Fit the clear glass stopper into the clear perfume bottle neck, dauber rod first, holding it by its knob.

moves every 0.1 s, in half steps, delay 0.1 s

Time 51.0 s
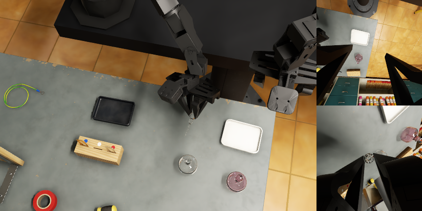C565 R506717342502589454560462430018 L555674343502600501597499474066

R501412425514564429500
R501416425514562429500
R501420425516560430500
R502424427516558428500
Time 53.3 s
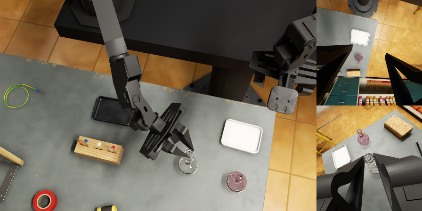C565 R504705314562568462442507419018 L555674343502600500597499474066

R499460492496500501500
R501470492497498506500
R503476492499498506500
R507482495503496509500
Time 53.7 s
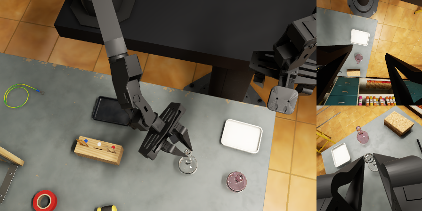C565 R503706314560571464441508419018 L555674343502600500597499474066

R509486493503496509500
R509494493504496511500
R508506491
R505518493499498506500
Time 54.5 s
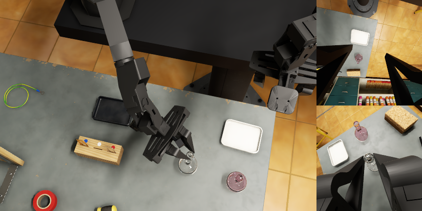C565 R505709313556575466442507419018 L555674343502600500597499474066

R491552505
R490552509
hold
R488552512
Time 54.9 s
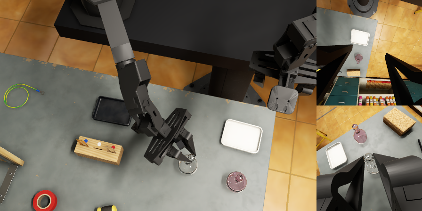C565 R505709312557574464441505419018 L555674343502600500597499474066

hold
hold
R493512507500498502500
R500476502492500499500
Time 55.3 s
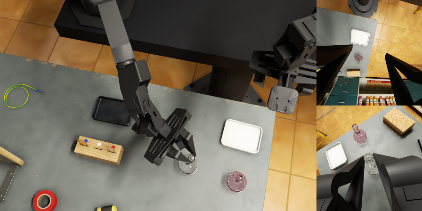C565 R505709312557574463441505419018 L555674343502600500597499474066

R503452496490500496500
R505436493491502494500
R501430494489502494500
R495430495485502495500
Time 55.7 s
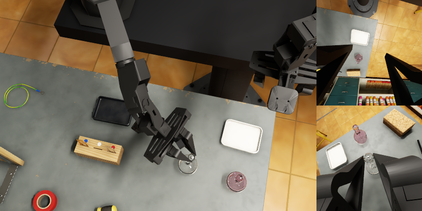C565 R505708312557573462441505420018 L555674343502600500597499474066

R490436496481504495500
R487444496477506494500
R485446495475506492500
R485450493473506491500
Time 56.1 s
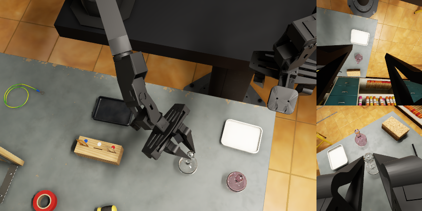C565 R504705313558569456440499420018 L555674343502600500597499474066

R485454493475508490500
R485464493477510492500
R485486493
R487504494
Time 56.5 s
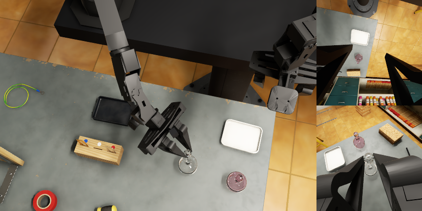C565 R502705313558563448439492421018 L555674343502600500597499474066

R491504490
R495504491
hold
R501494494
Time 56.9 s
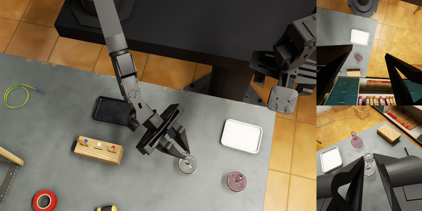C565 R501707312558561446437491423018 L555674343502600500597499474066

hold
hold
hold
R504490499497500495500
R510492504497500493500
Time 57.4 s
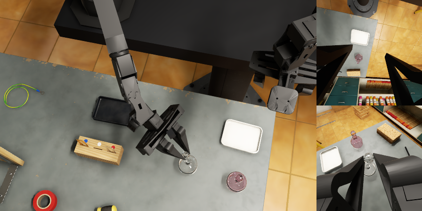C565 R501707312558561446437492423018 L555674343502600500597499474066

R511494506497500491500
R511496506497500491500
hold
R508492499499502496500
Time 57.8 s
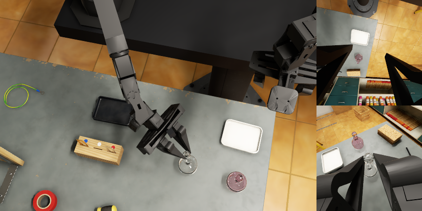C565 R502707313560558445437492423018 L555674343502600500597499474066

hold
hold
hold
hold
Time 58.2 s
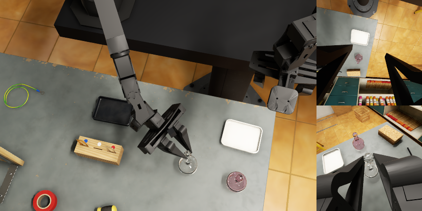C565 R502707313560558445436493423018 L555674343502600500597499474066

R503492496
R501496494496502499500
R501504492
R501512492
R503522494496502497500
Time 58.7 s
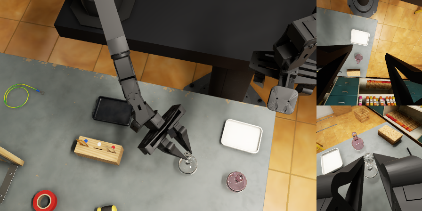C565 R502709312560557444436492424018 L555674343502600500597499474066

R503524494
R503522494
R501518494
R501510494
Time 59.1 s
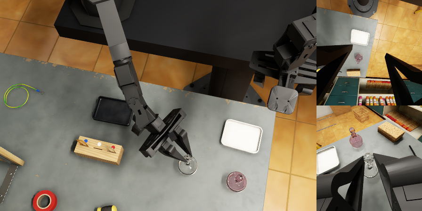C565 R502715312560557443436492424018 L555674343502600500597499474066

R501502494
R501494494496500497500
hold
hold
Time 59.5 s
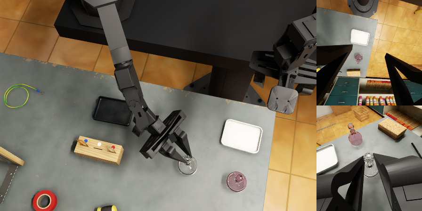C565 R502717312560557443436492424018 L555674343502600500597499474066

hold
R501490496500500498500
R501494496
R501500496
R501504494
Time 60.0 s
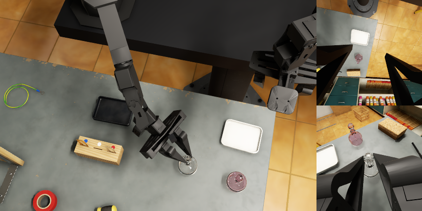C565 R502717312560557444436493424018 L555674343502600500597499474066

R501508492
R499514492
R496526499502502500500
R493534507506502503500
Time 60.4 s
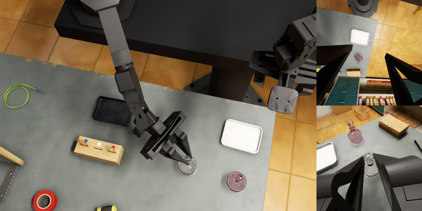C565 R502721313560558444436493424018 L555674343502600500597499474066

R490540512507502505500
R486552520511502508500
R484556522
R484552520
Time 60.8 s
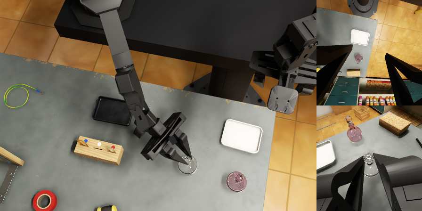C565 R502722313560557444435493424018 L555674343502600500597499474066

R490530510505500505500
R496504499502500502500
R499476494496500499500
R500450488492500497500
R500442488
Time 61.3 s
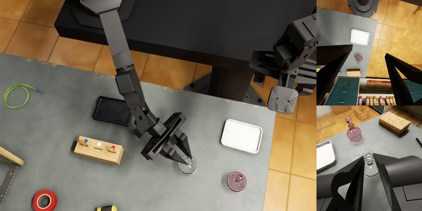C565 R502722313560558444435493424018 L555674343502600500597499474066

hold
R500442488
hold
L498482500499500506500
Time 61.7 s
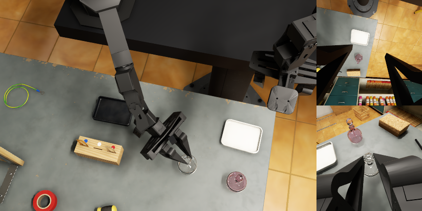C565 R502720312560557444435494424018 L555674343502600500597499474066

hold
hold
R500474490494502499500
R502490490
R501498492496500499500
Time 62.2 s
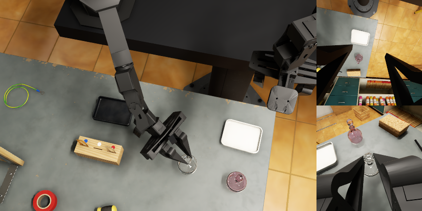C565 R502720312560557444435493424018 L554674343501600501597499474066

R501506496498500500514
R503502496
hold
hold
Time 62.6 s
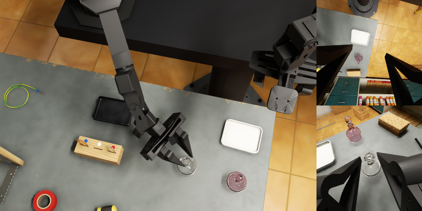C565 R502722312559558444435493424032 L554674343501600501597499474066

R503486494
R500480498
R498470502
R492450509
R488422512496500497511
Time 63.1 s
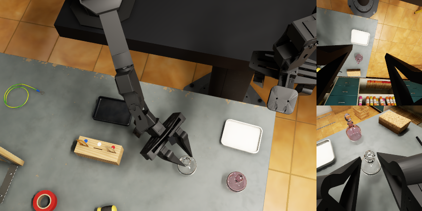C565 R501723314559559445435494424032 L554674343501600501597499474066

R484390509
R482374511492500497522
R484370509
R487374506492500501512
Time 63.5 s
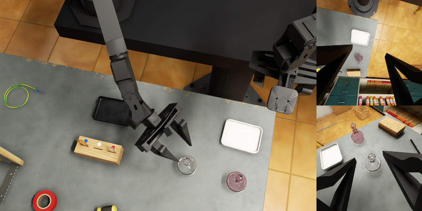C565 R499710317560558445435496424054 L554674343501600501597499474066

R491392503
R494414499
hold
R497452493
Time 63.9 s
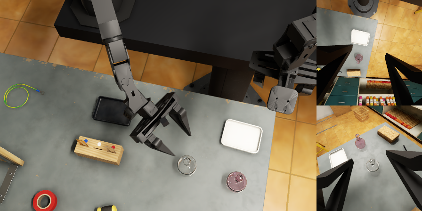C565 R498700318559559445435495424066 L554674343501600501597499474066

hold
hold
R499458492490500496500
hold
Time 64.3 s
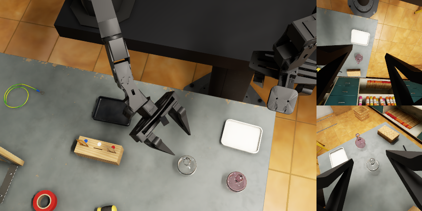C565 R498700318559560446435495424066 L554674343501600501597499474066

R499458492
hold
hold
hold
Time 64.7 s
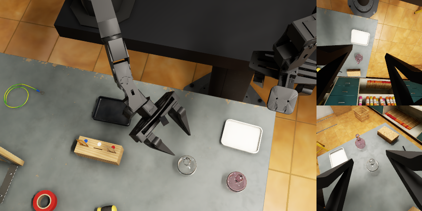C565 R498700318559559445435494424066 L554674343501600501597499474066

hold
hold
hold
hold
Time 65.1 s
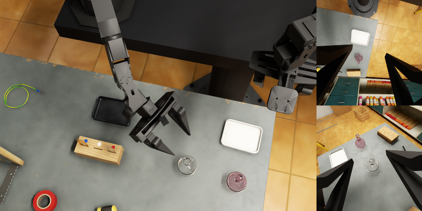C565 R498700318559559445435494424066 L554674343501600501597499474066

hold
hold
hold
hold
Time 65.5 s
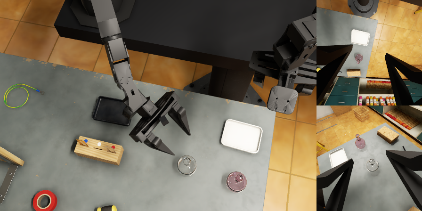C565 R498700318559559445435494424066 L554674343501600501597499474066

done
